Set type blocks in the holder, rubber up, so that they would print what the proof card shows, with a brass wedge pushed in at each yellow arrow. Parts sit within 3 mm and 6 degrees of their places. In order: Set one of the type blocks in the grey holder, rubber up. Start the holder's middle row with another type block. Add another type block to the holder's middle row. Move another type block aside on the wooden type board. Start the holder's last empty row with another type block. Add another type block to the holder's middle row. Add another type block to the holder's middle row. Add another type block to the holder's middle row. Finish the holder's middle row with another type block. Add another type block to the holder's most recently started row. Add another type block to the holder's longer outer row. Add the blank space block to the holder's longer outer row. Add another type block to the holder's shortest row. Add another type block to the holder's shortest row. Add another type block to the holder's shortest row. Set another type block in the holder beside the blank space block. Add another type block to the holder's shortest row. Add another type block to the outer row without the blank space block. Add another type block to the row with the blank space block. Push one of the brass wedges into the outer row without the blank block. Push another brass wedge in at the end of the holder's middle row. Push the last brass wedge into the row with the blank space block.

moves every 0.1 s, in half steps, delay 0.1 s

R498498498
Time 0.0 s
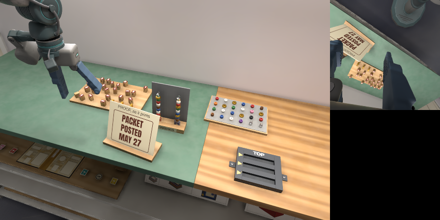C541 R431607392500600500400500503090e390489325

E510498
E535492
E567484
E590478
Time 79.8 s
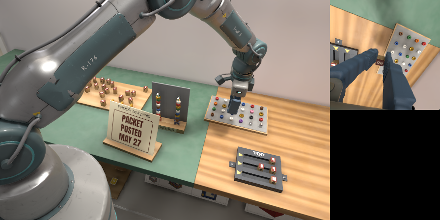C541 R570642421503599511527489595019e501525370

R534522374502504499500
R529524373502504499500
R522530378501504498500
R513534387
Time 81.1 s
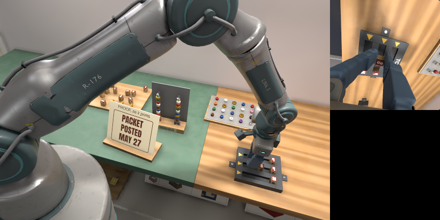C541 R580659374505599513531486594019e513527347

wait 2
R503506497504498501500
R508514497506498500500
R508518498
R502516499
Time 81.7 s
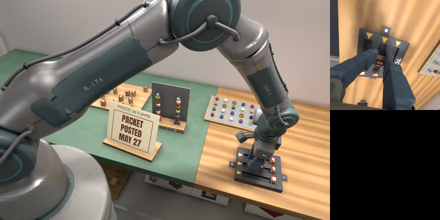C541 R581662374505599516531483594019e514529346

R497512499
R497506497
R496502495
R496502495
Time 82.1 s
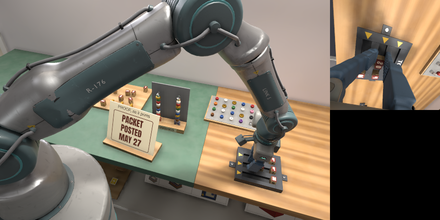C541 R581664374505599516531483594019e515531346

R497504497493500504500
R500504500487500506500
R504504499483500506500
R506502498484500503500
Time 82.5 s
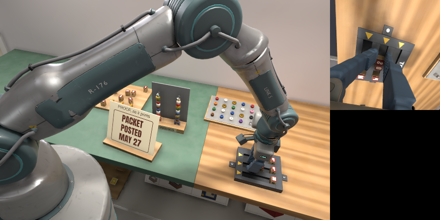C541 R581666374502599510531490595019e516533348

R507498496
R507498496
R507496496500500500500
R507496496
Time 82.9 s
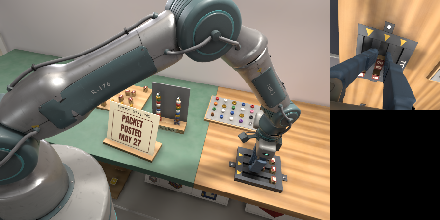C541 R583666374501600504531496595019e517536350

R507496496
R507498496
R507498496
R509498495
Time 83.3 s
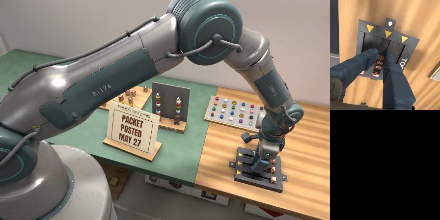C541 R585666373500600504531496595019e517537350

R509496495
R507496496
R507498496
R507498496
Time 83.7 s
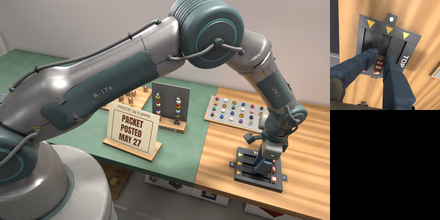C541 R587666372500600504531496595019e518538349

hold
hold
R499496498498500501510
R499496498498500501504
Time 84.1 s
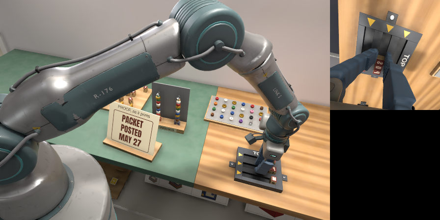C541 R588666372500600504531496595019e519539349

hold
R500496500
hold
hold
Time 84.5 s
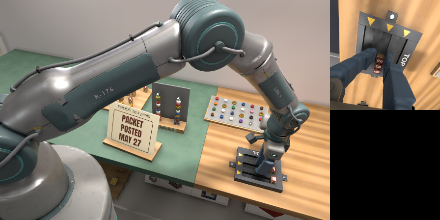C541 R588666372500600503531497595023e519540349

hold
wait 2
R497478499
R497460503
R495446518
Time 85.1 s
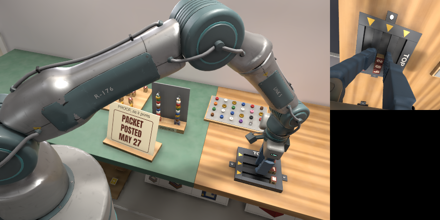C541 R588665373499600503531497595023e518539349

R491444539500498500500
R484442573
R474444601500496500500
R464450618500496500500
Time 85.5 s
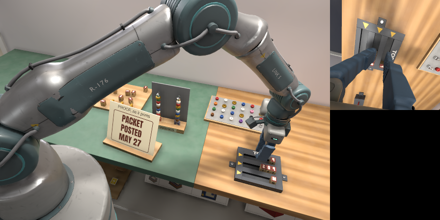C541 R586654381500600503530497595023e514533353

R457456620500496500500
R448464620500494500500
R443468619500494500500
R435474618500494500500
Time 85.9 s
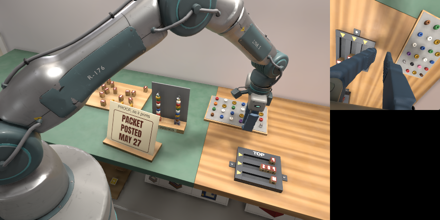C541 R578645406500600502527498596023e507530366

R430478616502494499500
R421482611502492500500
R417484607500492500500
R411486603500492500500
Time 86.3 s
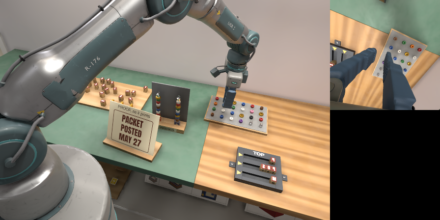C541 R564641431500600502523498597023e498530378

R404490598500494502500
R398494590500494502500
R394498585500492500500
R388500579502492500500
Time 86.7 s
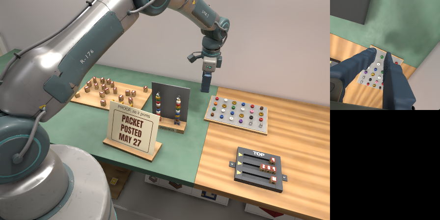C541 R544640452500600501518499598023e488530389

R382502574502492500500
R380504564500492500500
R377506559500492500500
R373510551500494502500
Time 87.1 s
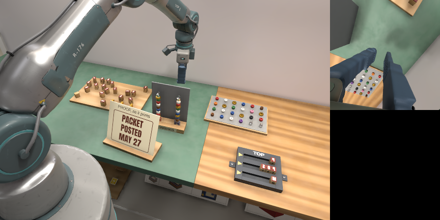C541 R524640467501600501513499599023e476529397

R370512545500494502500
R369514538500494500500
R366516531500494500500
R365518523500494502500
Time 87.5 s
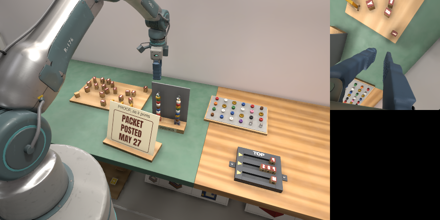C541 R497643478500600500508500600023e462528404

R367520518500496502500
R368524510500496500500
R374530503500496500500
R396534498
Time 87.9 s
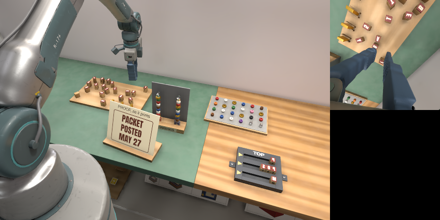C541 R466649483501600500504500600023e448528408

R424536494500498502500
R458534495
R484528496
R498514498
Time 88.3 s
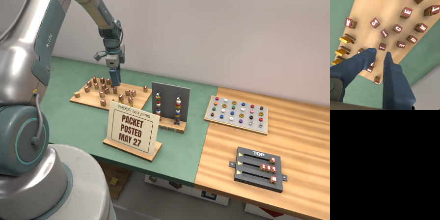C541 R449656483501600500502500600023e440530411

hold
hold
hold
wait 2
R498504498500500500503
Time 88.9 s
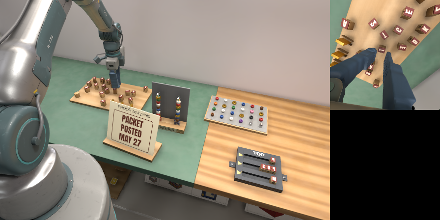C541 R449659483500600500502500600023e440531411

R498512498
R498518496
R500520496
R500520496
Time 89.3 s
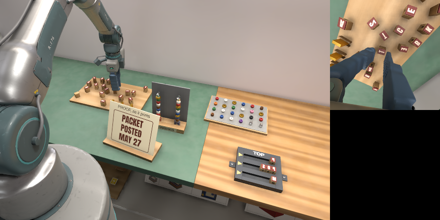C541 R449662483500600500502500600026e440533412

R500520496
R500514496
R500508496
hold
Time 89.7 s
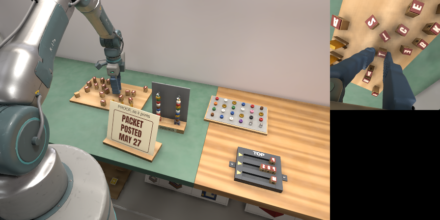C541 R449666482500600500502500600026e440536414

R498498498
hold
hold
R500498498502500500489
hold
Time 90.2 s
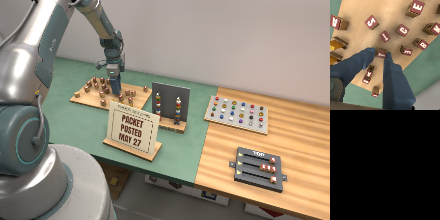C541 R449666482500600500502500600026e440536414

R500496498
hold
hold
hold
R500480498
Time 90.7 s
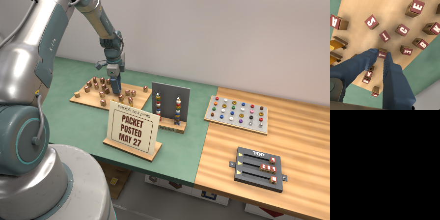C541 R449666482500600501502500600019e440535414

R500460498
R504444498
R512444498498496500500
R540446499500488500500
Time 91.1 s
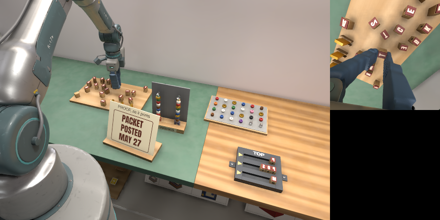C541 R449660483500600501502499600019e440531411

R572450499500480500500
R602454494502472500500
R619456489502466500500
R625458483502460500500
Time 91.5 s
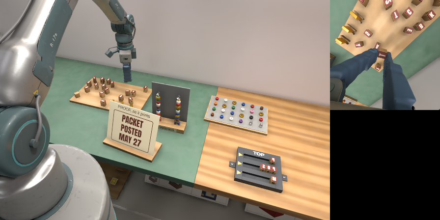C541 R466648482500600501485499599019e447527408

R624462476502454500500
R624464471502448499500
R622466463503444499500
R619468455502440501500
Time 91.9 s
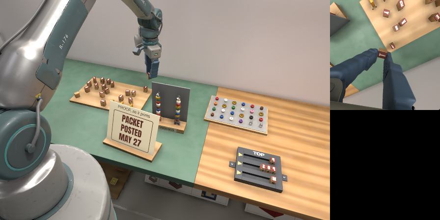C541 R493641477499600502453497588019e461525402

R617470450502438501500
R615472443502436501500
R612474437504434501500
R607478429503432503500
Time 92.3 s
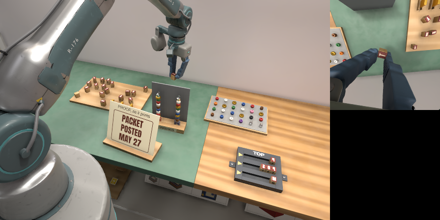C541 R518635466496600503419495558019e474524395

R605480423501430502500
R600484416501430502500
R596486411501430502500
R590492402500430502500
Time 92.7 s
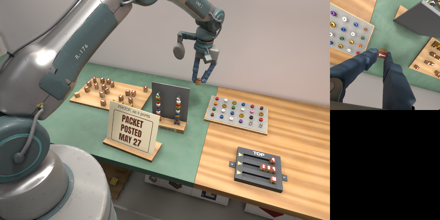C541 R540632450492600502401492512019e486525387

R585496399498432502500
R580500394498432502500
R575506390498434502500
R569512386500436500500
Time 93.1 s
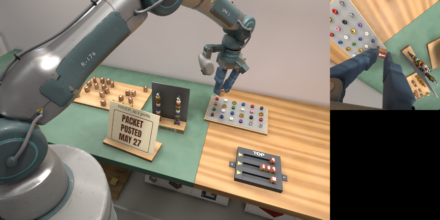C541 R558632429490599497408490463019e496527378

R561516383497438501500
R555520381497442501500
R549528379497446500500
R543536378497450500500
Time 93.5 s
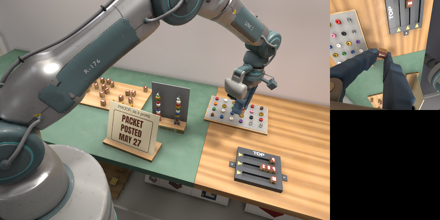C541 R571637405491599492432488428019e503527368

R536544379497452500500
R529552386497458500500
R521556394497466499500
R512558416499474498500
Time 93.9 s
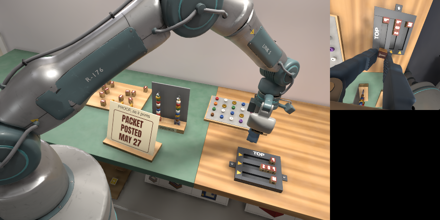C541 R579647380494599488458487410019e510528358

R505556441499482498500
R499542470
R499528490
R497512499500498500500
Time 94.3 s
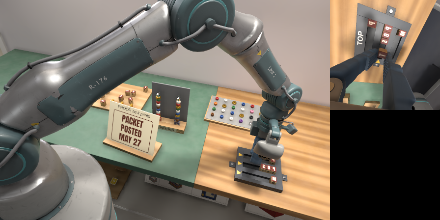C541 R580657370495599487468486406019e514532353

hold
hold
hold
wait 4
R501508496496500499500
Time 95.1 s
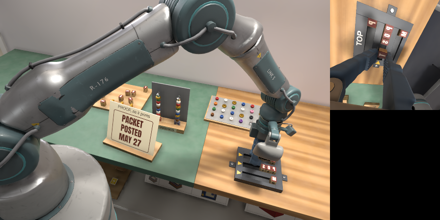C541 R580659370495599487469486406019e514533353

R504518492491500499500
R503522495
R501518497
R497510497
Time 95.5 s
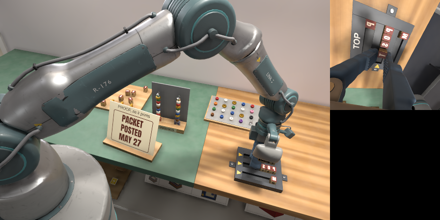C541 R581663369496598483469482407019e516537355

R497506497
R498502501
R501502502502500499500
R500504500508500498500
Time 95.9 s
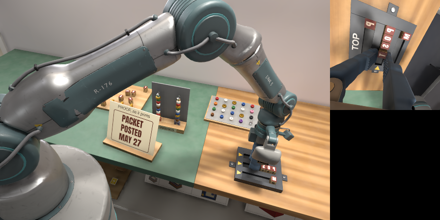C541 R581665369496598483469483407019e516538355

R499506498515500495500
R501504496517500494500
R501500496515500495500
R503500495510500497500
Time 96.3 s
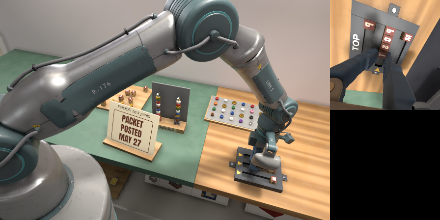C541 R582666369499600493469493405019e516537352

R503498495506500498500
R501498497
hold
hold
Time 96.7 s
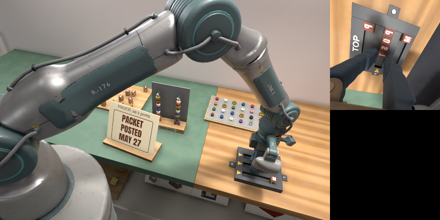C541 R582666369500600496469496405019e517536350

R499496498500500500510
R497498499500500500507
R497498497
hold
hold
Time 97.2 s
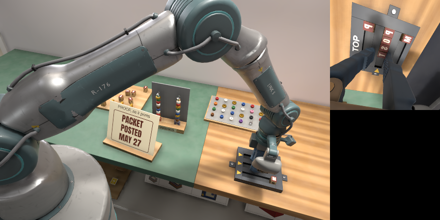C541 R582666369500600496468496405026e517536350

R497498497
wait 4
R499480496
R497462499
R496446512
